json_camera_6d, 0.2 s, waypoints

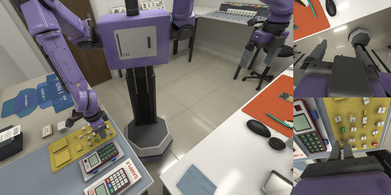R -201 165 621, 7 74 67, -57 -52 63, 14. L 446 -143 556, 7 74 67, -99 13 -3, 94. Base. Camera 559, -7 -74 -67
{"right": {"position": [-0.201, 0.165, 0.621], "rotation": [-0.816, 0.432, -0.383, -0.573, -0.521, 0.632], "gripper": 0.014}, "left": {"position": [0.446, -0.143, 0.556], "rotation": [0.107, 0.665, -0.739, -0.991, 0.127, -0.030], "gripper": 0.094}, "base": [0.000, 0.000, 0.000]}

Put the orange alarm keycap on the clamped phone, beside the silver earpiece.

{"right": {"position": [-0.201, 0.166, 0.623], "rotation": [-0.810, 0.437, -0.390, -0.581, -0.514, 0.631], "gripper": 0.014}, "left": {"position": [0.446, -0.143, 0.556], "rotation": [0.107, 0.665, -0.739, -0.992, 0.126, -0.030], "gripper": 0.094}, "base": [0.000, 0.000, 0.001]}
